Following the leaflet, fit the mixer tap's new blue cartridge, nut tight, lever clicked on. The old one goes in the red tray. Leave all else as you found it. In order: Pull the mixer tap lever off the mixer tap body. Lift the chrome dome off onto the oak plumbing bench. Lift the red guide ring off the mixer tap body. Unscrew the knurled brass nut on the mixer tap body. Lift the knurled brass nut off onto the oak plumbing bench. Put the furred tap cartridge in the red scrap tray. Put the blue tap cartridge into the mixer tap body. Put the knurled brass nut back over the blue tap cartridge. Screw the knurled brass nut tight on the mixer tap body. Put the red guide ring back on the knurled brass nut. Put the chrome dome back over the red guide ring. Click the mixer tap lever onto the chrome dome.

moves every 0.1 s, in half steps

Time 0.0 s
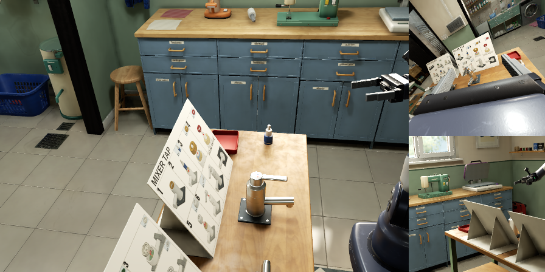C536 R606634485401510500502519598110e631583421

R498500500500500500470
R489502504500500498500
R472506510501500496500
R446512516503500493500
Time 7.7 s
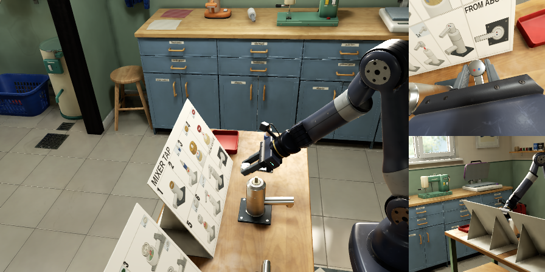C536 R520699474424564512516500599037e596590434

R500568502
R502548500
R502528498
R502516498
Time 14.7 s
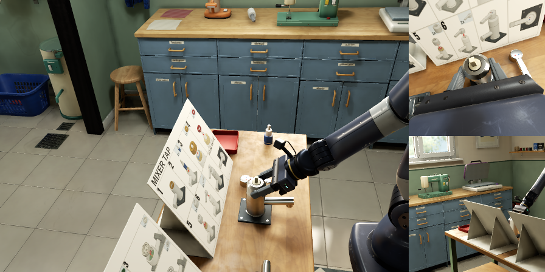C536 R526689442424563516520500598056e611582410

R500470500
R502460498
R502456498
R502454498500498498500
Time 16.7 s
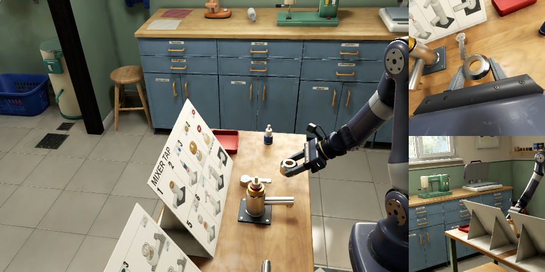C536 R557704478424563515520500598056e612588437

R500556502
R500534500
R500520500
hold
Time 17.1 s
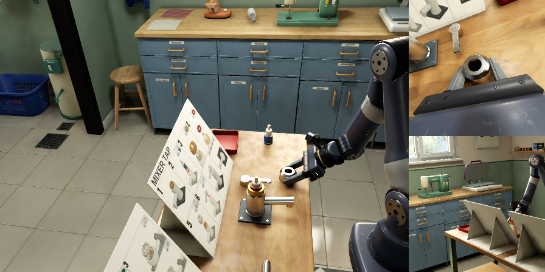C536 R557711478424563516520500598056e609593447

hold
hold
R502500498
R502500498500500500513
R500500500
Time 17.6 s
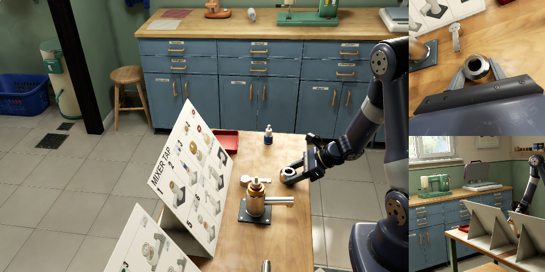C536 R557711478424563516520500598058e609593447

hold
hold
hold
hold
R500482498
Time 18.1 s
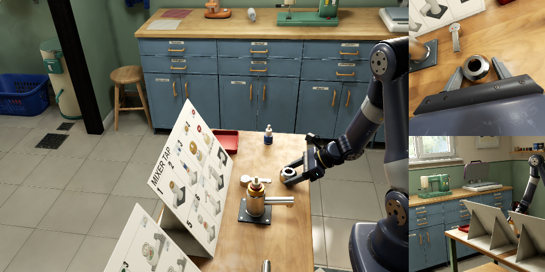C536 R557711478424563516520500598069e609593447

R500460498
R499432494
R494410489500500500486
R478406474
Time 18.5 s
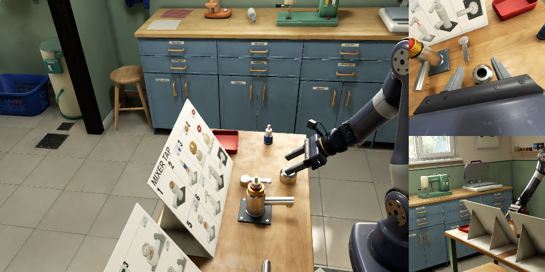C536 R556698477424563516520500598065e613586431

R463412459500498498500
R454422446
R449426441498498500500
R446436438498498500500
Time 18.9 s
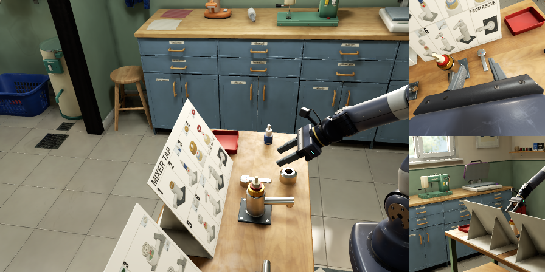C536 R547680467424563515519499598055e620581408

R441442433
R438456429500498500500
R436470430500496500500
R441486435
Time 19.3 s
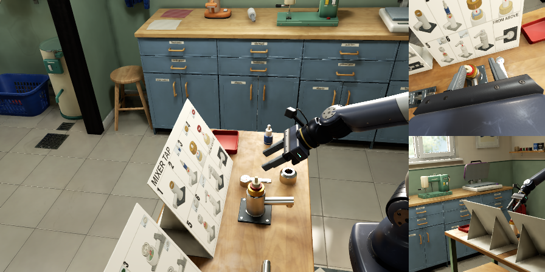C536 R532669449424563514518499598055e628582398

R451504445498498500500
R466526464
R482544483
R492552493498498502500
